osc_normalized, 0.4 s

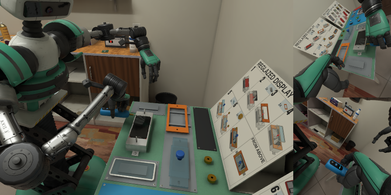R 362 -7 40, -15 0 -99, -6 100 1, 26, tips 15 26 123, 23 68 125, 6 68 124, -8 33 87, -21 39 94. L 481 184 122, 1 -1 -100, -70 71 -1, 42, tips 15 -18 124, 24 -75 125, 6 -76 125, -10 -40 66, -21 -39 60. Base. Camera 595 -656 513, -12 85 -51, 99 15 1

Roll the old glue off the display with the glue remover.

[0.000, 0.000, 0.000, 0.000, 0.000, 0.000, 0.77, 0.000, 0.000, 0.000, 0.000, 0.000, 0.000, 0.000, 0.000, 0.000, 0.000, 0.000, 0.000, 0.000, 0.000, 0.000, 0.000, 0.000, 0.000, 0.000, 0.000, 0.000, 0.11, 0.000, 0.000, 0.000, 0.000, 0.000, 0.000, 0.000, 0.000, 0.000, 0.000, 0.000, 0.000, 0.000, 0.000, 0.000, 0.000, 0.000, 0.000]
